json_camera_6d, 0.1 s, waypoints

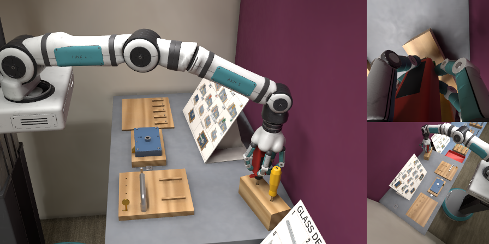R 253 144 1234, -8 84 53, 49 50 -71, 44, tips 0 -32 147, 22 1 144, 4 26 144, -24 19 146, -31 -16 148. Base. Camera 1713, 2 -86 -51
{"arm": {"position": [0.253, 0.144, 1.234], "rotation": [0.866, -0.206, 0.456, 0.494, 0.497, -0.713], "gripper": 0.044, "thumb": [0.000, -0.032, 0.147], "index": [0.022, 0.001, 0.144], "middle": [0.004, 0.026, 0.144], "ring": [-0.024, 0.019, 0.146], "little": [-0.031, -0.016, 0.148]}, "base": [0.000, 0.000, 0.000]}

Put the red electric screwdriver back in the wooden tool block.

{"arm": {"position": [0.253, 0.144, 1.234], "rotation": [0.866, -0.205, 0.456, 0.494, 0.498, -0.713], "gripper": 0.064, "thumb": [0.000, -0.042, 0.146], "index": [0.038, -0.009, 0.146], "middle": [0.021, 0.034, 0.145], "ring": [-0.027, 0.031, 0.146], "little": [-0.040, -0.015, 0.146]}, "base": [0.000, 0.000, 0.000]}
